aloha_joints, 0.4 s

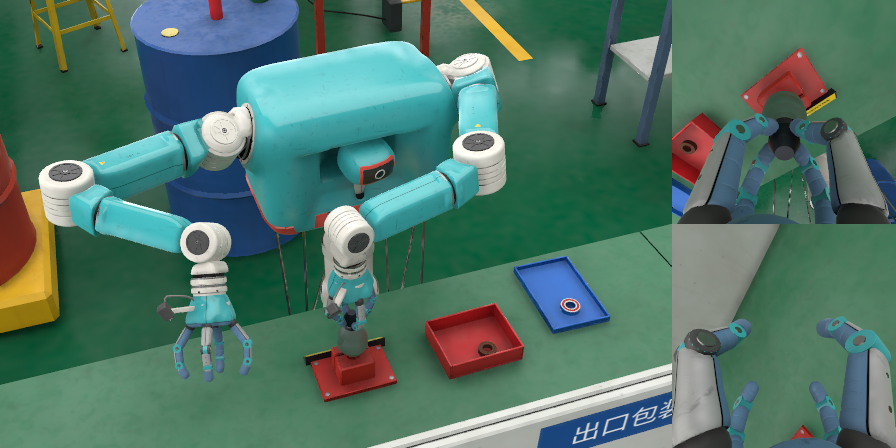R joints 55 89 -52 125 -125 72 78, 492 -405 232, 64 -17 -75, -70 26 -66, 84, tips 0 -49 123, 49 0 123, 0 48 123, -48 0 123. L joints 99 1 -78 64 -84 85 -2, 400 -130 165, 0 0 -100, 11 -99 0, 22, tips 0 17 122, 17 0 122, 0 -19 122, -19 0 122. Torso joints 499. Base. Camera 1435 -474 1304, -73 23 -64, 32 95 -4
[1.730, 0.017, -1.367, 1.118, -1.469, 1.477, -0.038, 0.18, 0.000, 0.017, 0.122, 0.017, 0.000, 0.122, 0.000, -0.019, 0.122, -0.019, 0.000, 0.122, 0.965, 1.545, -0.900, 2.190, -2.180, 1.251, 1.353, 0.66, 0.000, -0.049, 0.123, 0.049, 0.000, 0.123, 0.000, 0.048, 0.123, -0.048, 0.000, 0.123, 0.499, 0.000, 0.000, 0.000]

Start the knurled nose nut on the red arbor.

[1.716, 0.013, -1.352, 1.121, -1.487, 1.488, -0.941, 0.06, 0.001, -0.014, 0.099, -0.025, 0.000, 0.085, 0.003, 0.023, 0.084, 0.020, -0.001, 0.088, 0.966, 1.545, -0.900, 2.189, -2.179, 1.251, 1.353, 0.66, 0.000, -0.049, 0.123, 0.049, 0.000, 0.124, 0.000, 0.049, 0.124, -0.049, 0.000, 0.123, 0.499, 0.000, 0.000, 0.000]
